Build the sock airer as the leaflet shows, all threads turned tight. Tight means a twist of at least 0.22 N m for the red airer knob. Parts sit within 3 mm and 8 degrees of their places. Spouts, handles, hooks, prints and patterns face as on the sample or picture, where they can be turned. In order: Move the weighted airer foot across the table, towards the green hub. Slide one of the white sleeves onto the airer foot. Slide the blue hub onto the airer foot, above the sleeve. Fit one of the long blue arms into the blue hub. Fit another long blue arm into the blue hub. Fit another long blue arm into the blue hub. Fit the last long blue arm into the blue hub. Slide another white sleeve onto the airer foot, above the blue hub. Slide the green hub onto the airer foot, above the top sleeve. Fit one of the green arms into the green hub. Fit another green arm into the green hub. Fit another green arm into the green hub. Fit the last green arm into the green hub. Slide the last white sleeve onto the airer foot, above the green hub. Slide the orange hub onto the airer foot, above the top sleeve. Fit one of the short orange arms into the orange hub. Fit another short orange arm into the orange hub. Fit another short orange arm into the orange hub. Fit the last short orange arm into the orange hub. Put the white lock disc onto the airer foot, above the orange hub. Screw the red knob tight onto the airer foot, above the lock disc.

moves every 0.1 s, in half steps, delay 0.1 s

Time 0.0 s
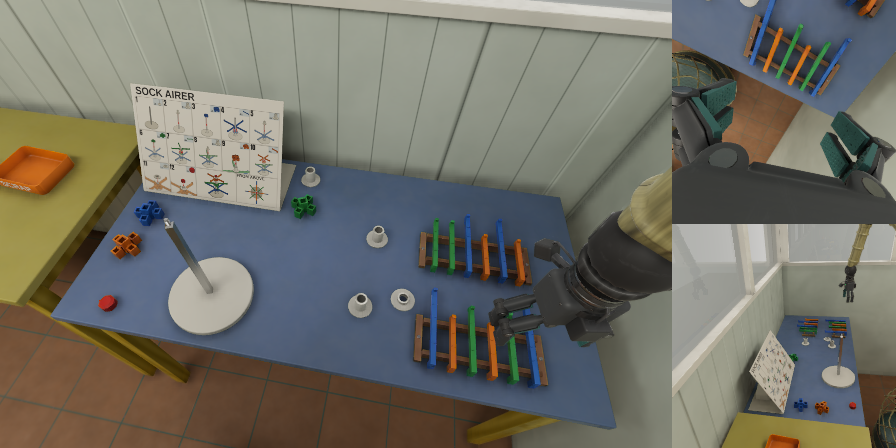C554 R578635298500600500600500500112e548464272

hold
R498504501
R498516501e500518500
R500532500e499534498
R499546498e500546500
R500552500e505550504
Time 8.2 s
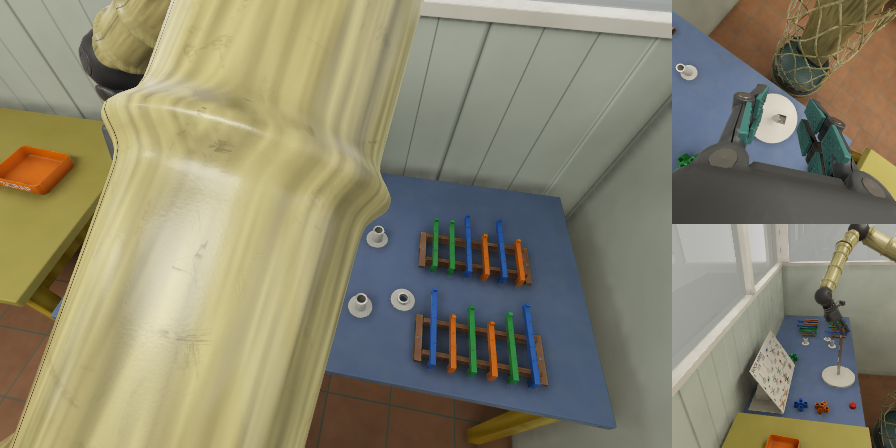C554 R426621342509587451401500483050e503506313

R496562501
R497564500
R499556499
R499540499
R500526500
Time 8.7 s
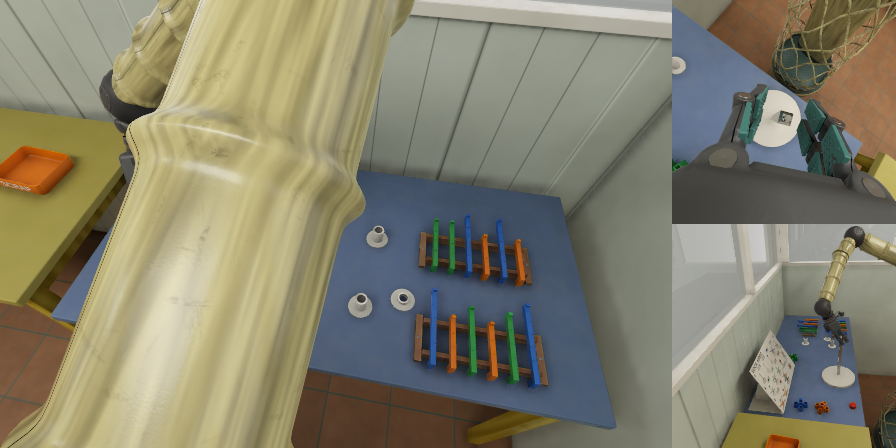C554 R425636342509586450401500483050e500515318

hold
R500504500
R500500500500500500460
R500500500500500500460
R499498501500500500460
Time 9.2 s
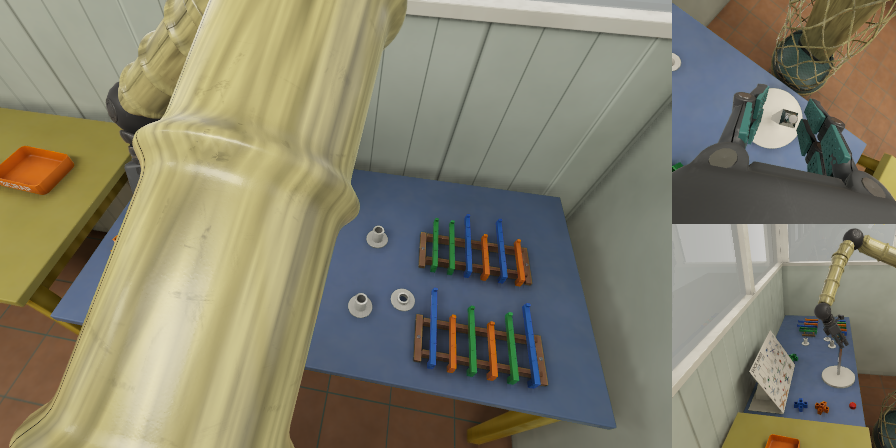C554 R425639342509586450401500483034e500516318

R500498500500500500478
hold
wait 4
R500488500
R503476500500502500500
R515462505500508500500
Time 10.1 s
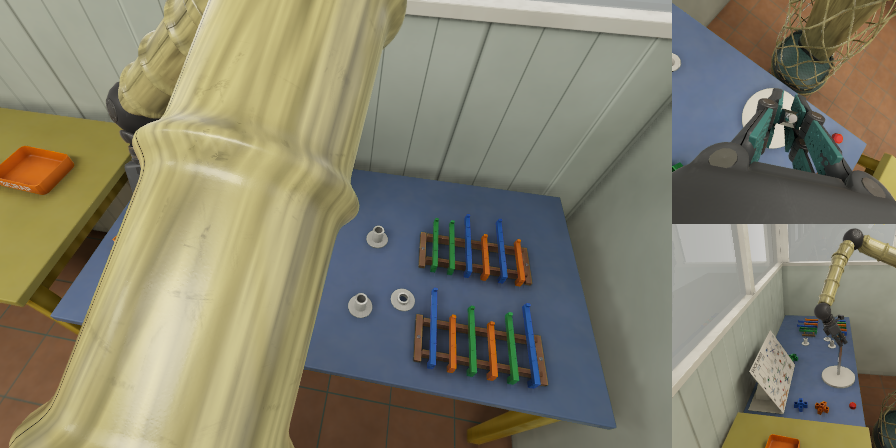C554 R425639342509586450401500483014e501515318

R532454511501516501500
R550456518503526500500
R565470521501532499500
R570484521500534497500
R570490519499534499500
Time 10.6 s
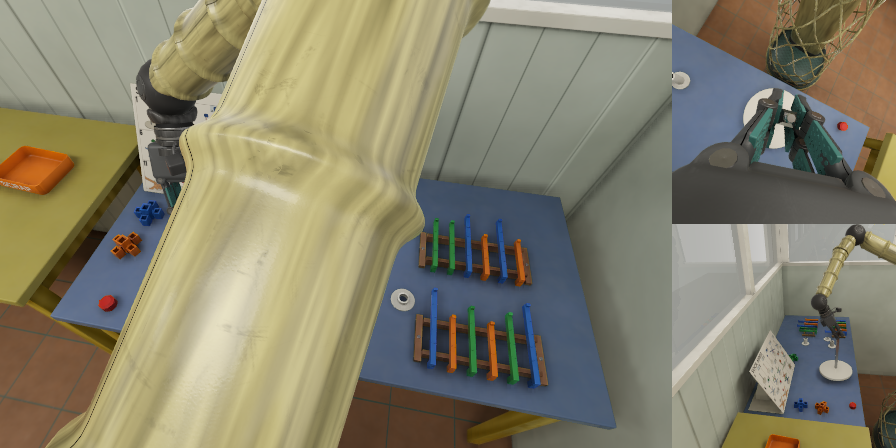C554 R438632346497587450400500506014e515511310

R569490520499534501500
R569490520500534500500
R569488520500534500500
R569488520501534499500
R570488522501534499500
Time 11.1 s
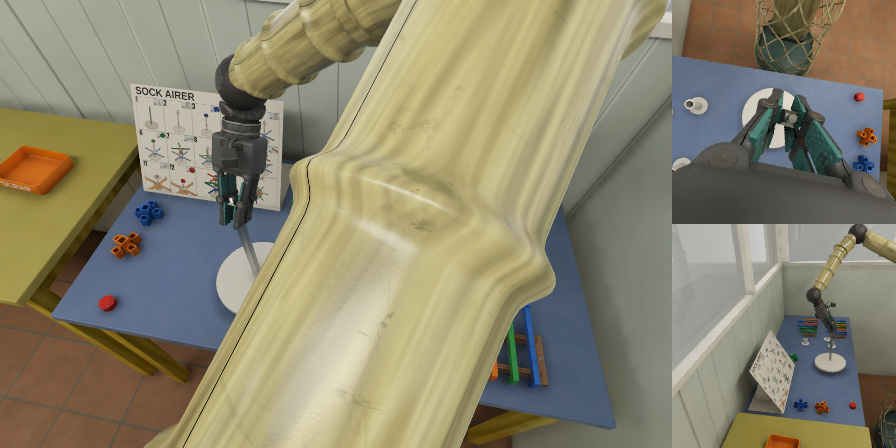C554 R457632351481586453408500539014e532511302

R570488522500534500500
R569488520500534500500
R569490520500532500500
R565492519500530500500
R556492518500528500500
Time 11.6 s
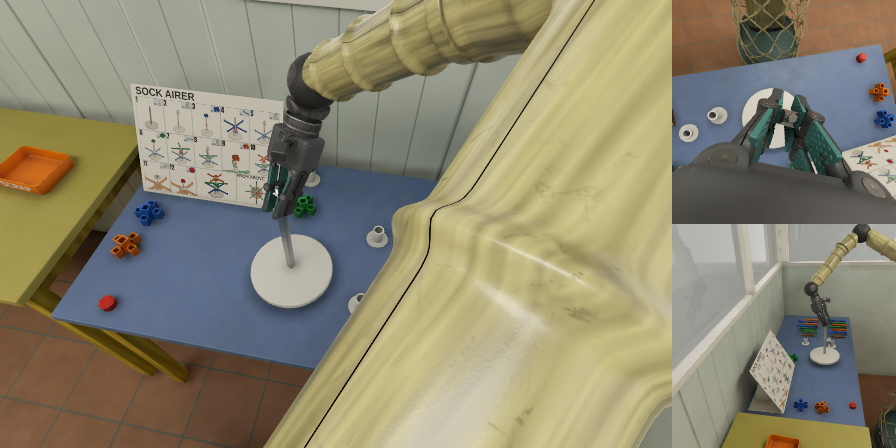C554 R477632357467586462425500566014e545513292

R539496512501520499500
R521500505501510499500
R508504503500506500500
R504504502
R503506500
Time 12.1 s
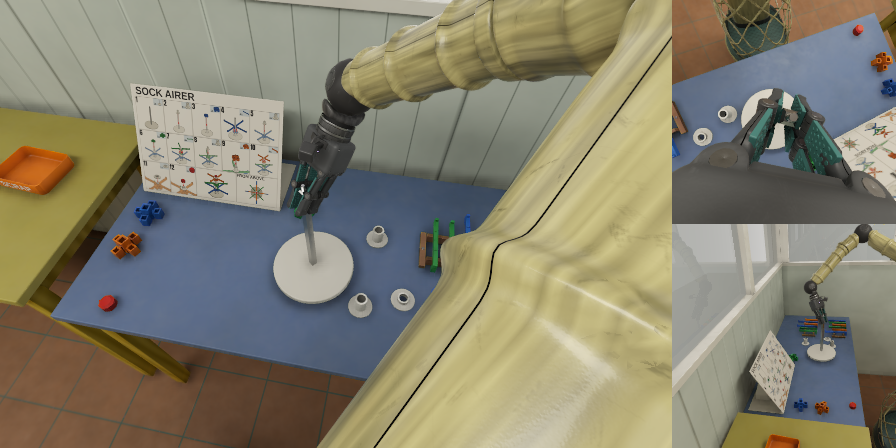C554 R485635360462587468435500576014e549515290

R501506499
R499504499
R497500500
hold
R499496499
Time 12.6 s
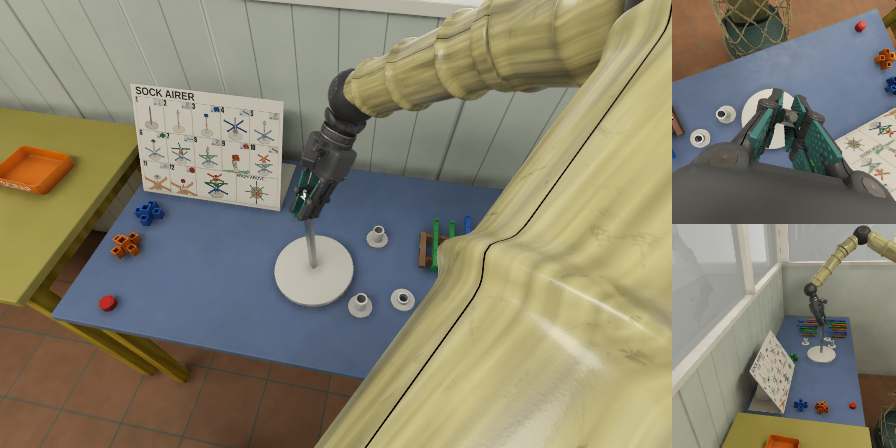C554 R485638360462587468435500576014e549516292

hold
R499496499500502500500
hold
R496506496500500500530
hold
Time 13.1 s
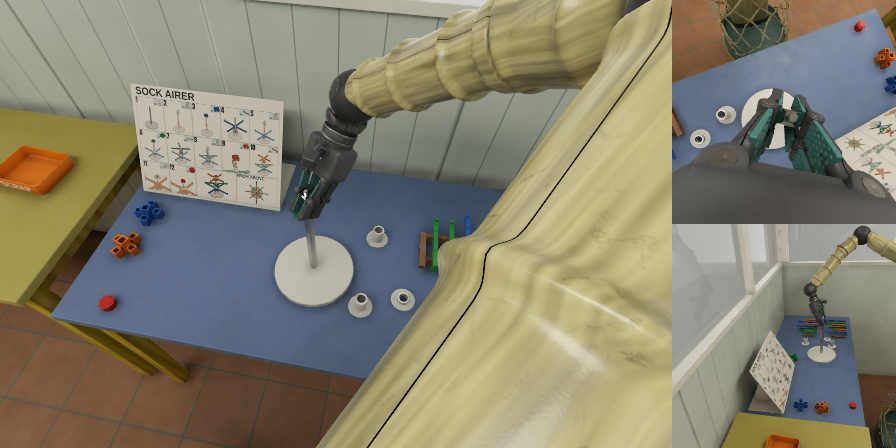C554 R486638360462587468436500577014e549516291

hold
hold
R501500501
R508496506
R517490512
